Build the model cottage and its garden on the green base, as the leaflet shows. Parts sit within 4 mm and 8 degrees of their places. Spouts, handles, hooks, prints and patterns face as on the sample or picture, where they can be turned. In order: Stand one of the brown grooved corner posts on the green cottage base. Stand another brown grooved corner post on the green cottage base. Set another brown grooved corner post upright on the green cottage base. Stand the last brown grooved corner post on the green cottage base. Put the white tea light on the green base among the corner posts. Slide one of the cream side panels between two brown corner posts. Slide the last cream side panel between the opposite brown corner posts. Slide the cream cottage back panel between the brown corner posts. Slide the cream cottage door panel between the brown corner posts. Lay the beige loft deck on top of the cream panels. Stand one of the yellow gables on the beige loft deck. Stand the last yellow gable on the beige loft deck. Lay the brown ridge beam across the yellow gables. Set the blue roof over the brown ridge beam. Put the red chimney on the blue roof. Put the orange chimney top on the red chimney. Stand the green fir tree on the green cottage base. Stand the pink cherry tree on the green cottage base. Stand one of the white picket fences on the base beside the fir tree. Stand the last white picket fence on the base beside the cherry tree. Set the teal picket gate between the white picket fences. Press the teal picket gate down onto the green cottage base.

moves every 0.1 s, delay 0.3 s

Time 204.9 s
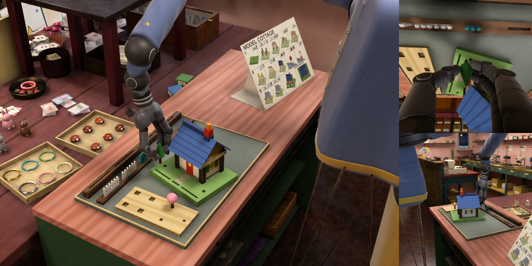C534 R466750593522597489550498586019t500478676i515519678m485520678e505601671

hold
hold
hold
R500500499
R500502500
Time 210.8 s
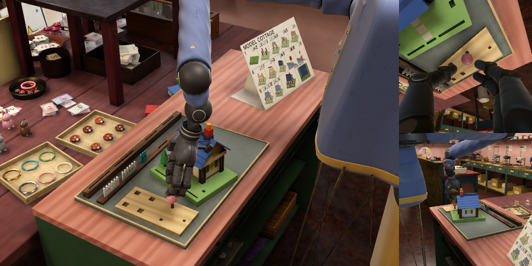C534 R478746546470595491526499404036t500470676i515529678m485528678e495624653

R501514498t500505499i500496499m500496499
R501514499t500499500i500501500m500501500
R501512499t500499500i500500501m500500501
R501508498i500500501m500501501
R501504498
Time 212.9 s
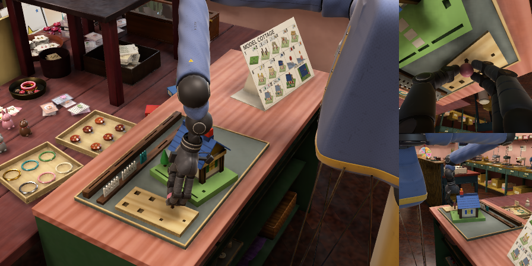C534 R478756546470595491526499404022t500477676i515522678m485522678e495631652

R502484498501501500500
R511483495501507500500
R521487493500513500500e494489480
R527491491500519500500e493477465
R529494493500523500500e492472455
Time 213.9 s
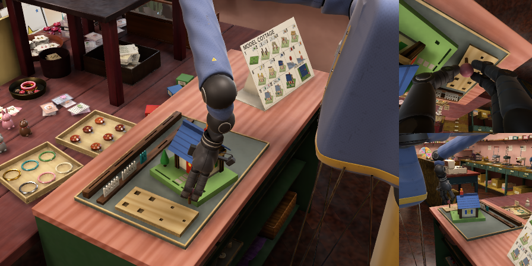C534 R496748544469595505479498402022t500477676i515522678m485522678e491612628

R510499524500524499500e501499507
R506500523500519500500e502491505
R504501520500514500500e503483500
R502502513500508500500e502488502
R500503507500504500500
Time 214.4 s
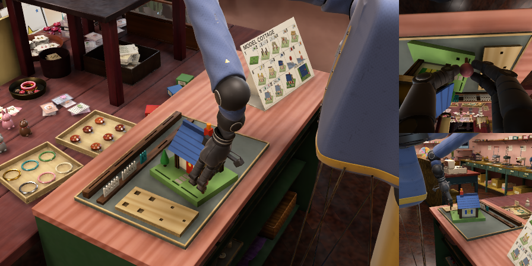C534 R503748557475595518437497423022t500477676i515522678m485522678e492604623

R499502504501502500500
hold
hold
hold
hold
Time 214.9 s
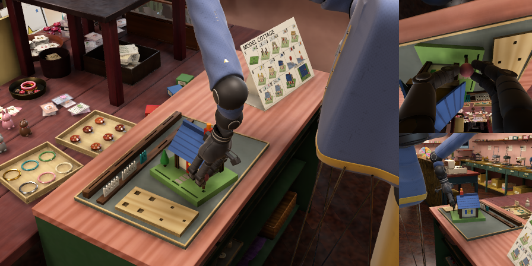C534 R503749561476595520430497429022t500477676i515522678m485522678e493601623

R501501498500500499500
R501504498499500499500
R501505499
R501504500
R501504499
R501504498
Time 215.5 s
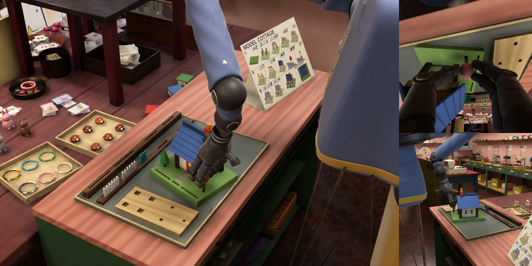C534 R503751561477595519430498429022t500477676i515522678m485522678e492603624

R501504498
R501504499
R501504499
R500504499
R500505499
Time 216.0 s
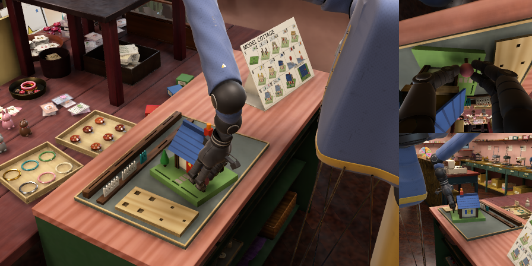C534 R503754561477595519430498428022t500477676i515522678m485522678e492606624

R501505499
R501504499
hold
R501499499
hold
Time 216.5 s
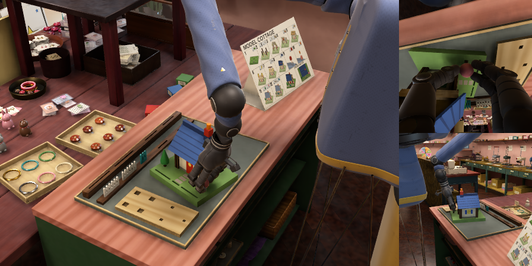C534 R503756561477595519430498429022t500477676i515522678m485522678e492608623

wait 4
R501500499t500508497i500493498
Rt500503499i500497499m500497499
Rt500499500i500501500m500501500
R501497499t500498500i500502500m500502500
R501488499t500497500i500503500m500503500
R500478499t500496500i500504500m500504500
R500470496t500490500i500510500m500510500
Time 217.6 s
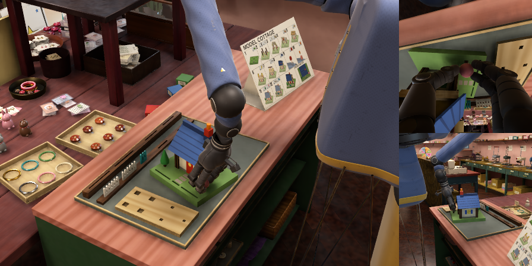C534 R503756561477595519430498429025t500476676i515523678m485523678e492607623

R498466491t500483500i500518500m500517500
R491465480500499498500t500481500i500519500m500519500e505475498
R482467470500498497500i500514500e505476492
R473475461499496497500e503486488
R465485455498494496500e500498486
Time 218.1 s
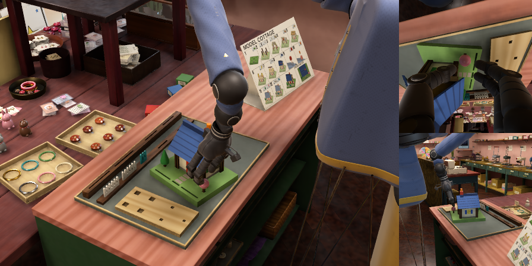C534 R502742559477595519430498428052t500462677i515536678m485536678e494596624

R459494455498494495500e498506484
R456502459498493495500e497511482
R453508466498492494500e496516485
R449513476497492494500e495520489
R446517493497492495500e496519498
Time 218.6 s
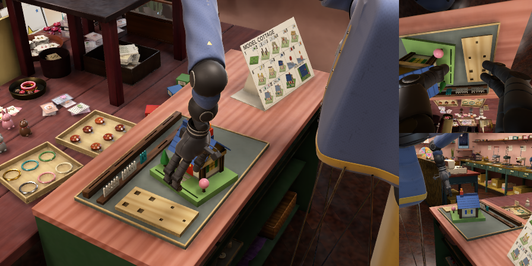C534 R484733536484597515437502422072t500452676i515546678m485547678e494594614

R447520510498492495500e496520505
R451519526498492494500e496519512
R455517537498492495500e497515519
R461516544498493495500e497523529
R465514546499493495500e497527528
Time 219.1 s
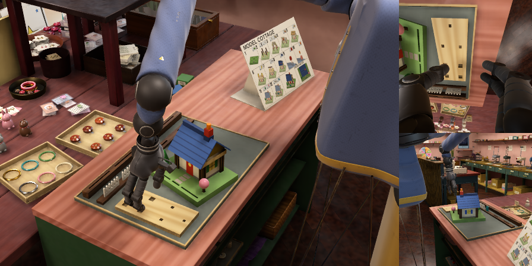C534 R456742531495599511450507414072t500452676i515546678m485547678e492603613

R470513544500494496500e499518520
R475511538500496497500
R482509530500497498500
R486508523500498499500
R491507514
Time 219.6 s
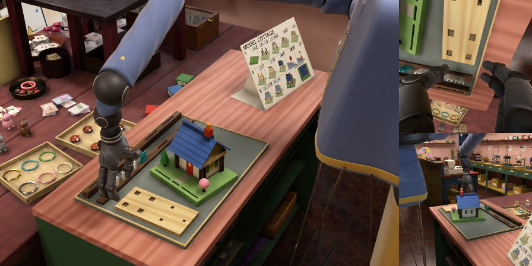C534 R435750554504600509463509408072t500452676i515546678m485547678e491612624

R496506507501499500500
R499503503
hold
R501499499
hold
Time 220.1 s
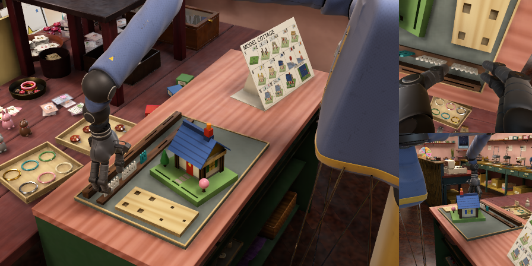C534 R429755564506599509466510407072t500452676i515546678m485547678e491615626

R501500499
R501504499500500501500
R500508500499500501500e499515503
R500509500e499518505
R501508500e499517504
R501506500e499513502
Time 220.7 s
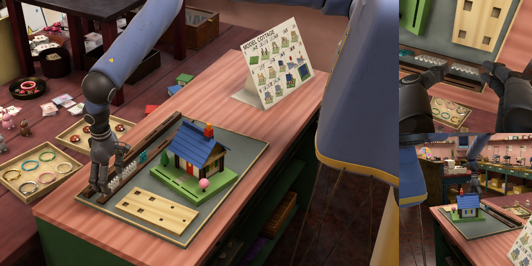C534 R429756564505599509466510407072t500452676i515546678m485547678e491618627

R501504499
R501502499
hold
hold
hold
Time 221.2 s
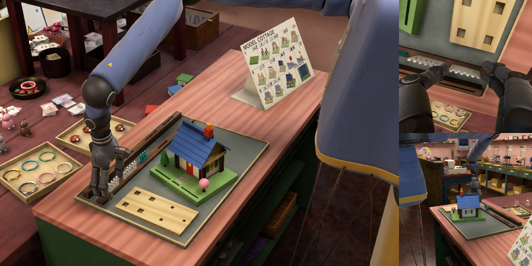C534 R429760564505600508466509407073t500451676i515546678m485547678e491622628

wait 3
Rt500501501
Ri500497500m500497500
R500499499t500501500i500495500m500495500
R500500500m500495500
R500500500t500500499i500495500m500495500
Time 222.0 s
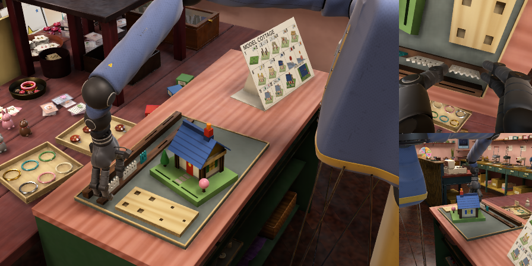C534 R429760564505600508466509407073t500451677i515546678m485546678e491622628

Ri500499500m500499500
R501499501t500509499i500495499m500494499
R502499501t500518498i500489498m500489498
R502499501t500524496i500484497m500482497
Rt500521496m500480496
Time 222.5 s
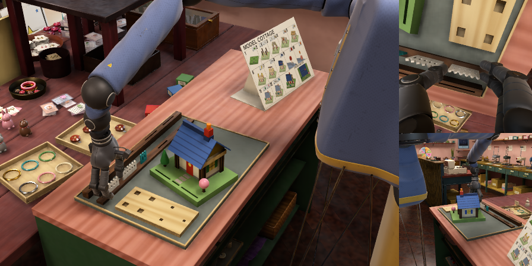C534 R429761564505600508466509407069t500451676i515540678m485543678e491622628

Rt500522496i500490498m500475496
R501499499m500473495
R501494499t500520496m500474495
R501489499500499500500t500518496i500500501m500477496
R505487498500491500500t500515497i500502501m500478497
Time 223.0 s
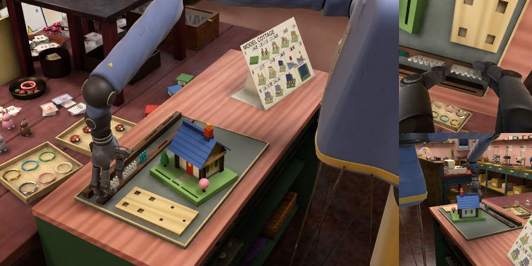C534 R429760565505600508466509407055t500457676i515523675m485546678e491622629

R511489496500482500500t500514498i500503501m500479497
R515492495500473501500t500512498i500503501m500480497
R516494495500467501500i500503501e502478498
R516495496500462500500m500477496e502486503
R517497496500459499500i500501500e502493508
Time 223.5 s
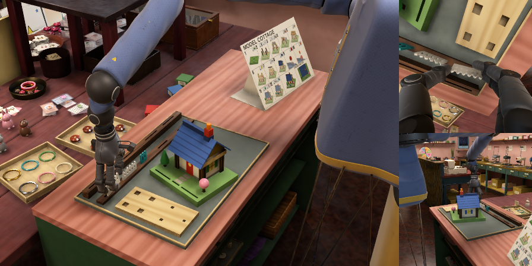C534 R433756564502600509490509401056t500457676i515525676m485547679e491615631

R516498496500458499500
R515497497500458500500
R515497498500458500500
R516498498499458500500e503493512
R515498500499458499500e503496515
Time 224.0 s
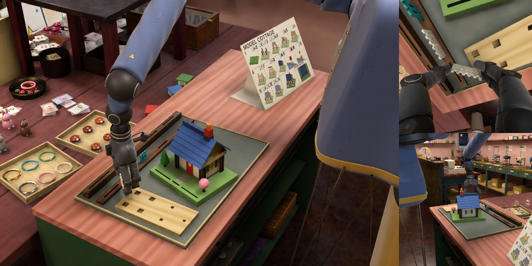C534 R441754562495600508562509422057t500457676i515526676m485547679e493606632

R514498502500458499500
R513497501500458500500
R513497501499457500500
R513498502500457499500e505480502
R512497504500458499500e504481496
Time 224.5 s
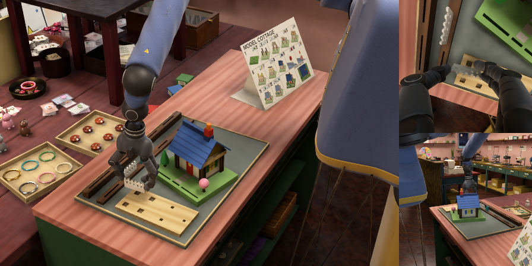C534 R448754562491600502599509491057t500457676i515526676m485547679e495598636

R512498504500458499500e504483497
R511498506500458499500e505483499
R511498507500457500500e505483497
R510497507500457500500e504484494
R510497507500458499500e504485491
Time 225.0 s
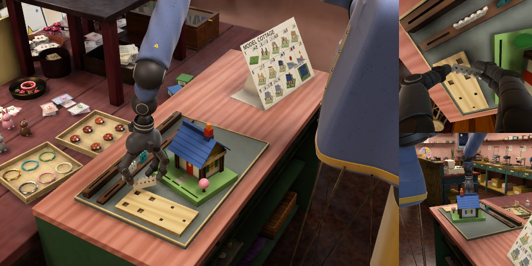C534 R455753565493600495575508566057t500457676i515526676m485547679e498587635

R510498508500458499500
R509497509501458500500e503489493
R509497510501459500500e501497503
R509498511501460499500e500503511
R509499512500460499500e500504509
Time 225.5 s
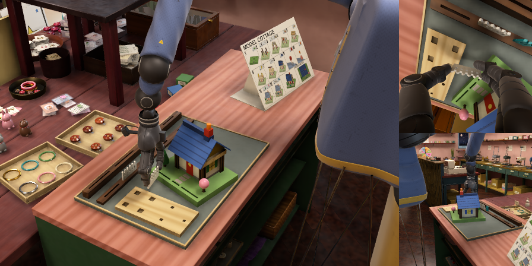C534 R460752570498600492503508600057t500457676i515526676m485547679e500577631

R509499512500462500500e500505512
R509499511501466500500e499513521
R508500509501472500500e498520527
R506502507500477500500e499519527
R505503506500484500500e499517521
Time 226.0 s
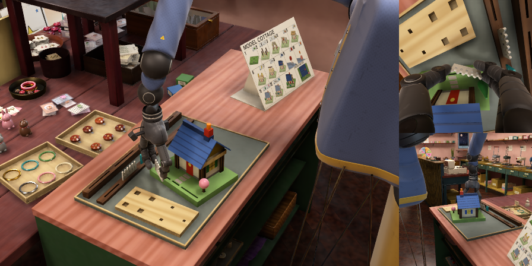C534 R465752577503600494436506577057t500457676i515526676m485547679e501579638

R504503504501492500500e498515513
R502502501501497500500e498511507
hold
hold
hold
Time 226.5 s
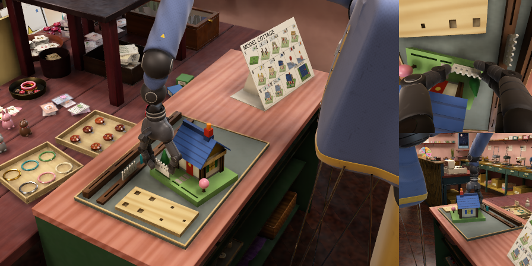C534 R467754580504600496419506558057t500457676i515526676m485547679e500586648

hold
R500501499500499498500
R500503500500499494500
R499503499501500494500
R500502499
R500501499
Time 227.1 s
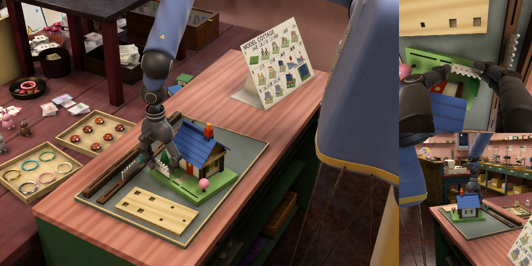C534 R467754580507600496418508557057t500457676i515526676m485547679e500587647

R501500499
R500500499
R499500500
R500500500501500501500
R501500499502500503500
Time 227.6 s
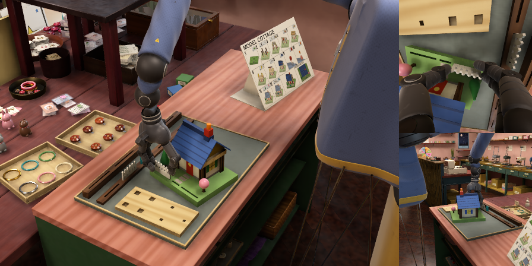C534 R467756580511599497419511557057t500457676i515526676m485547679e499589646

R502500498m500476495
R502501498501500501500
R501502498
R500504498
R500504499
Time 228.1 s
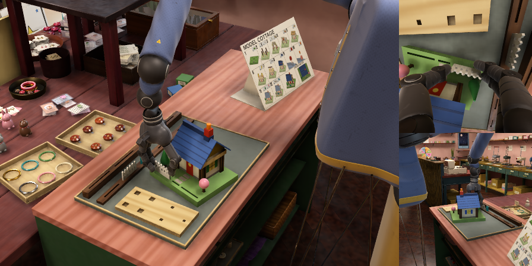C534 R467756580509600498419508557057t500457676i515526676m485547678e499588645

R501504499
R501504499
R501505498t500515498i500499500
R501504498
R501499499m500479497
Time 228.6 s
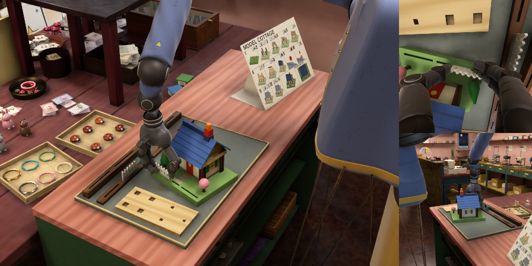C534 R467759580508600499419508558057t500456676i515526676m485546678e498590645

hold
Rm500477496
R501499498m500479497
Rm500477496
hold
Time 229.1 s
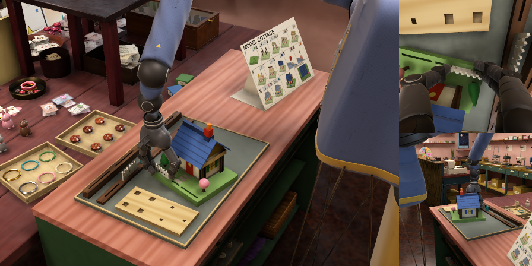C534 R466760580508600499419507558057t500456677i515526676m485546678e498591644

Rt500512498m500480497
Rt500505499m500492499
R501500499t500499500m500501500
Rt500498500i500502500m500502500
R501498499t500497500i500504500m500503500
R501493499t500496500i500505500m500504500
R500486498t500491500i500518501m500510500
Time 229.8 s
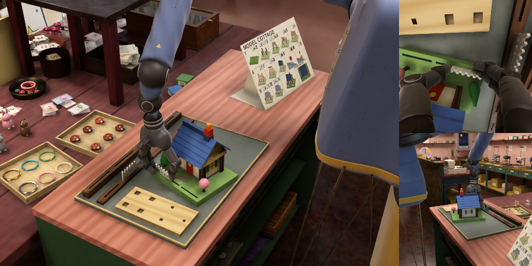C534 R467760580508600499419507558059t500455677i515526676m485547678e498591644

R497481496500505500500t500494500i500521502m500507500
R492479492500511500500i500518501m500503500
R489483489500521500500i500510501m500497500e501510516
R488489488500532500500m500495500e499527525
R488494489500539501500m500496500e499529524
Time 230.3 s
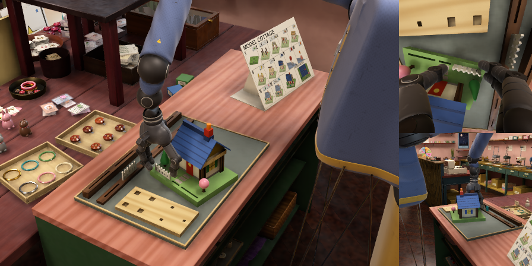C534 R466754579508600498422508562081t500447677i515544678m485556678e500587646

R487495489501542501500i500501500
R489495489501543500500
R490495489501543501500
R491497491500543501500
R491498493500543501500
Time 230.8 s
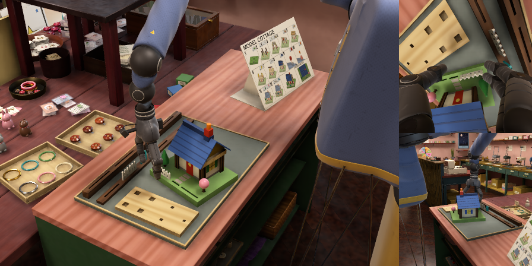C534 R458749574505600494477507597082t500447677i515551678m485552678e499599656

R492499495501543500500
R492498496501543500500e498517502
R492499497501544501500e499515503
R493499498501544500500
R494500500501543500500
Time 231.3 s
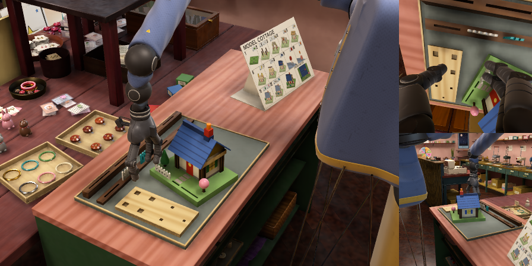C534 R453748570499600493555506583082t500447677i515551678m485552678e499609661

R493499502501543500500
R495500504501543499500e499508500
R495500506501543500500e499507499
R495499506501544500500e499513500
R496501507500544499500e500519502
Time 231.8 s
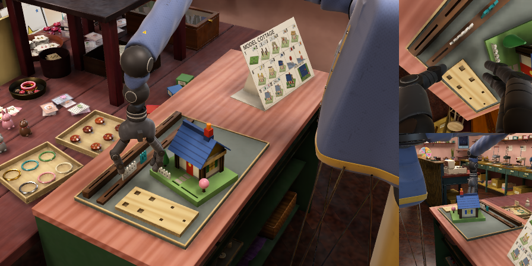C534 R449748571495600496599505515082t500447677i515551678m485552678e498617662

R496501508500543499500e501518505
R496501508500543499500e500509501
R496500509501543499500e499495498
R496501508500543499500e499497496
R496501509500544500500e501503502
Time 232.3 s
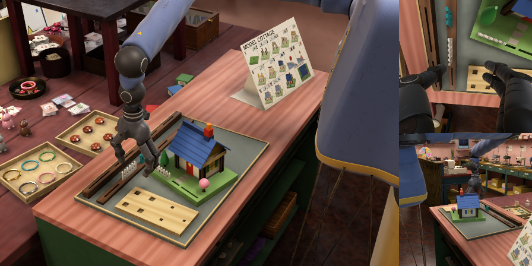C534 R446749576496600500578503437082t500447677i515551678m485552678e499623664

R495501510500543500500e500498500
R496503510500539499500e500502501
R496503508499535499500e500511506
R498506507499529500500
R497503505500522500500
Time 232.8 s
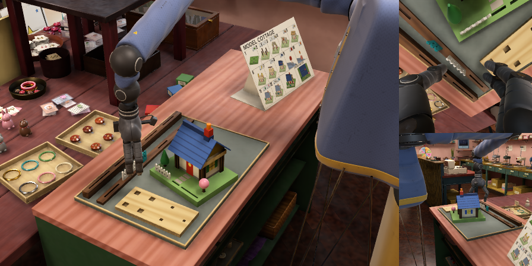C534 R443749581499600502507502400082t500447677i515551678m485552678e499621664

R498505503500513500500
R499507502500505500500
R499505501
R500501500
hold
